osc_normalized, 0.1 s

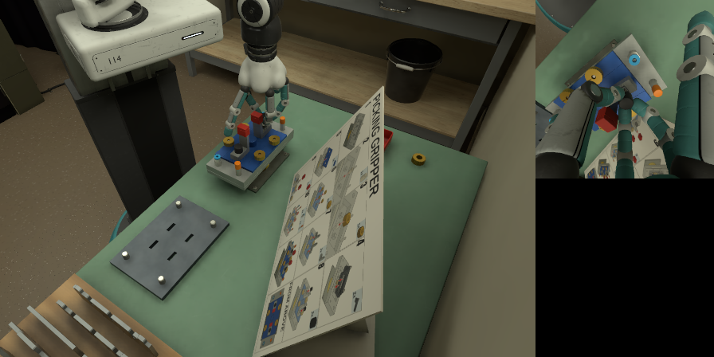R 365 191 115, 0 0 -100, 94 34 0, 13, tips 0 -14 146, 100 -32 140, 9 13 146, -8 11 146, -92 -30 144. Base. Camera 938 -186 636, -57 38 -73, 57 82 -2

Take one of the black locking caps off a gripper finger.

[-0.004, 0.003, 0.069, 0.000, 0.000, 0.000, 1.00, 0.000, 0.000, 0.000, 0.000, 0.000, 0.000, 0.000, 0.000, 0.000, 0.000, 0.000, 0.000, 0.000, 0.000, 0.000, 0.000, 0.000, 0.000]
